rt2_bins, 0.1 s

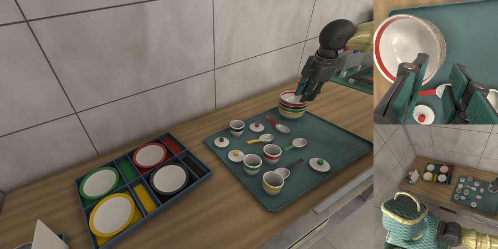R 583 -578 154, 21 -12 -97, -84 49 -25, 28. Base. Camera 299 162 559, 68 -43 -59, -60 -79 -11

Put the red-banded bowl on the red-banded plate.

0 127 127 127 128 129 127 190 128 128 128
